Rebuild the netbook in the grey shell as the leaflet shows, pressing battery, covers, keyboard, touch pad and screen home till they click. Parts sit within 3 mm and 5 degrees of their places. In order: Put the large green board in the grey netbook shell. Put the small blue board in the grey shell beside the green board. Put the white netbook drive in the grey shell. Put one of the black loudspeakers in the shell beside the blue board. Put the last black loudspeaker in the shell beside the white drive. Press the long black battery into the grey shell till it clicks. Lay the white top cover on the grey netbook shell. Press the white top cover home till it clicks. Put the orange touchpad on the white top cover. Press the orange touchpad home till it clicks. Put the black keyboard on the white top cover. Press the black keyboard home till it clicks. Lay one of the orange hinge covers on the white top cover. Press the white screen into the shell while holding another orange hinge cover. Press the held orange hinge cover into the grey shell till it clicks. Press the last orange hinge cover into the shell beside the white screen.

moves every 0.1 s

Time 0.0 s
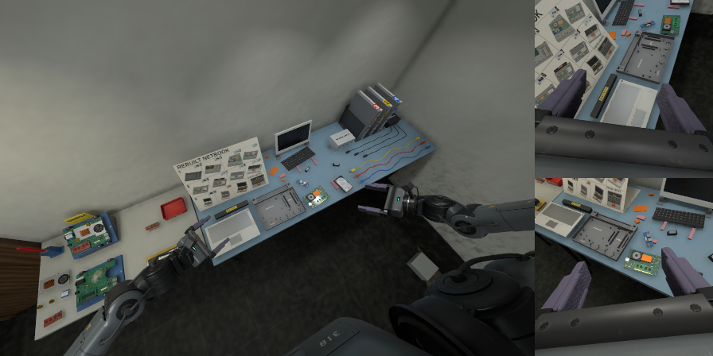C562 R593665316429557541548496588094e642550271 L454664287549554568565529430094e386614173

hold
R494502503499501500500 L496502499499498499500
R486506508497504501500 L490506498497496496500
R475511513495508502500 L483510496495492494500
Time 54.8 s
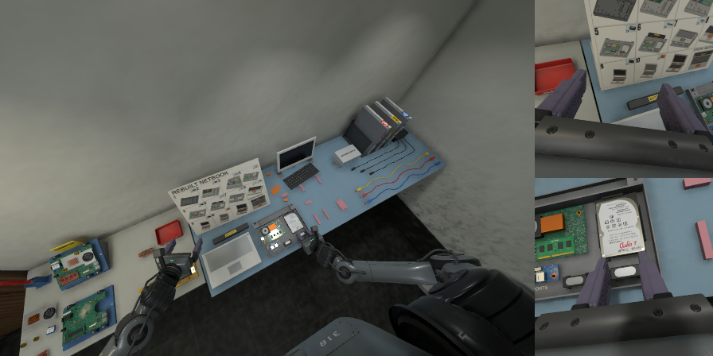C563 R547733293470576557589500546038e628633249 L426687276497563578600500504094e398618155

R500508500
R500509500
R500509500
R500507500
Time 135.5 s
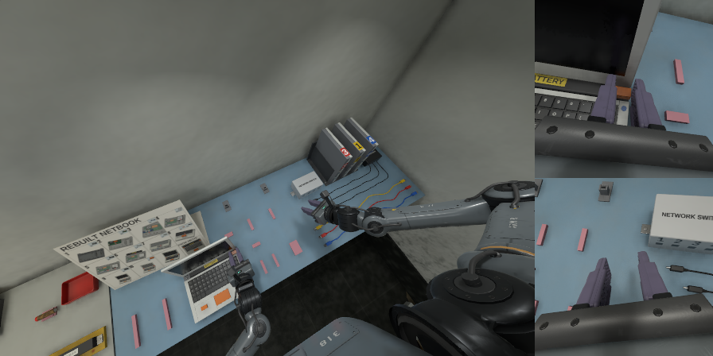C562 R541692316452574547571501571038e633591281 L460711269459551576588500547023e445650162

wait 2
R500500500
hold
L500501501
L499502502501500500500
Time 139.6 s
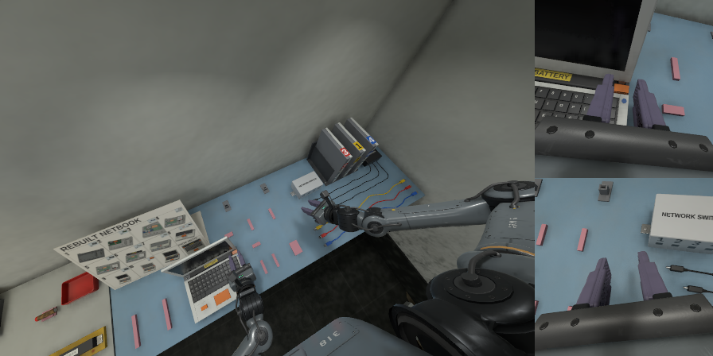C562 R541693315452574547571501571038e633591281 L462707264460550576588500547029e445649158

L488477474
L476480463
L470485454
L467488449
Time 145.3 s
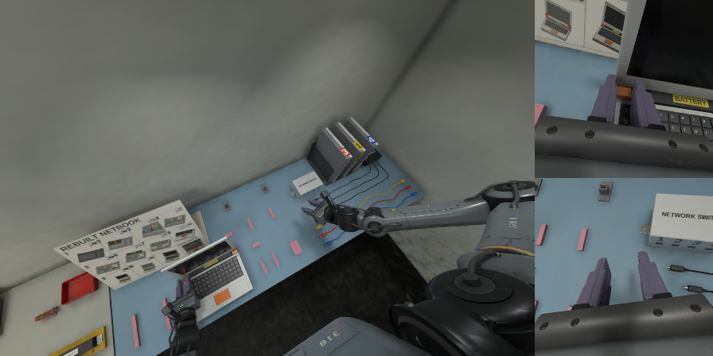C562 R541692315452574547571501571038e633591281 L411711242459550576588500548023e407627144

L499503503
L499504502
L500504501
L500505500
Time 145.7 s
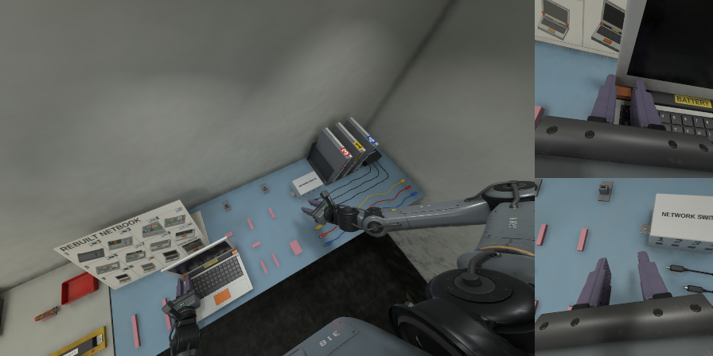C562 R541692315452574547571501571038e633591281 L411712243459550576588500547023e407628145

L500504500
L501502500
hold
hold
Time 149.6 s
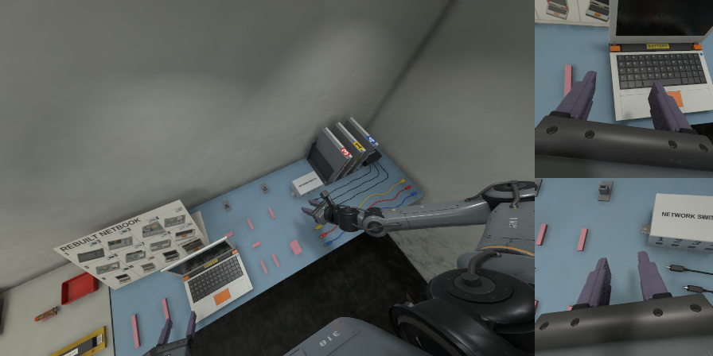C562 R541692315452574547571501571038e633591281 L424691215482567572597500525070e389595135

hold
hold
hold
hold
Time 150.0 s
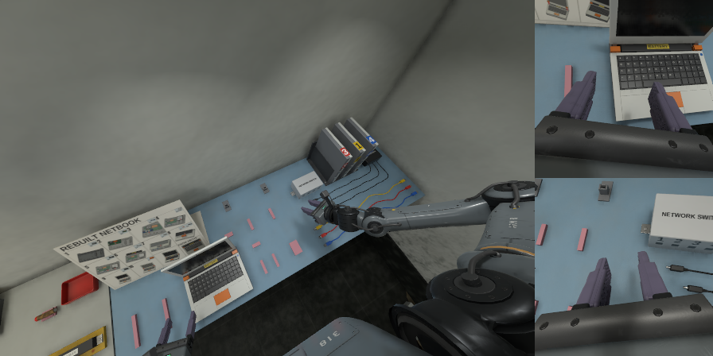C562 R541692315452574547571501571038e633591281 L424691215482567572597500525070e389595135

hold
hold
hold
hold
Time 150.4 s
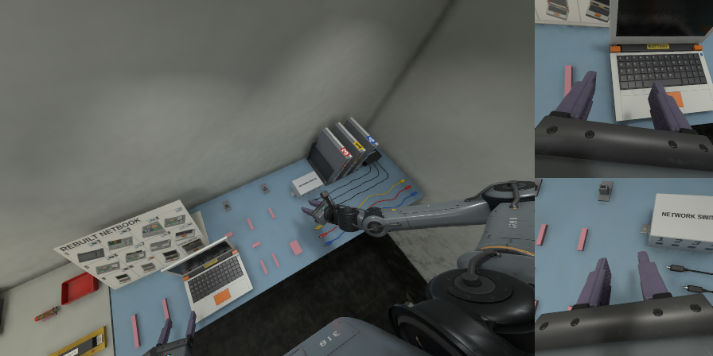C562 R541692315452574547571501571038e633591281 L424691215481567572597500525070e389595135

done
